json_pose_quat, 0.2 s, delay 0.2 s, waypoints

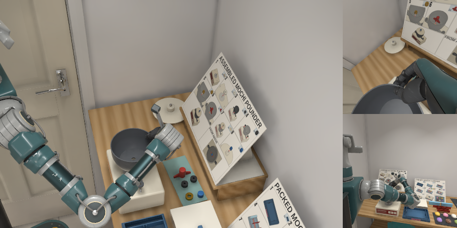R 495 -221 224, -40 61 -68, 92 27 -30, 0, tips 15 39 124, 22 51 126, 5 53 125, -13 53 121, -27 48 109. Base. Camera -43 -1171 1449, 39 58 -71, 85 -53 3
{"arm": {"position": [0.495, -0.221, 0.224], "rotation": [0.381, -0.595, -0.699, -0.111], "gripper": 0.000, "thumb": [0.015, 0.039, 0.124], "index": [0.022, 0.051, 0.126], "middle": [0.005, 0.053, 0.125], "ring": [-0.013, 0.053, 0.121], "little": [-0.027, 0.048, 0.109]}, "base": [0.000, 0.000, 0.000]}

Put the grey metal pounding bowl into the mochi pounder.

{"arm": {"position": [0.495, -0.221, 0.192], "rotation": [0.382, -0.599, -0.695, -0.108], "thumb": [0.022, 0.075, 0.104], "index": [0.019, 0.031, 0.115], "middle": [0.005, 0.045, 0.121], "ring": [-0.011, 0.044, 0.117]}}
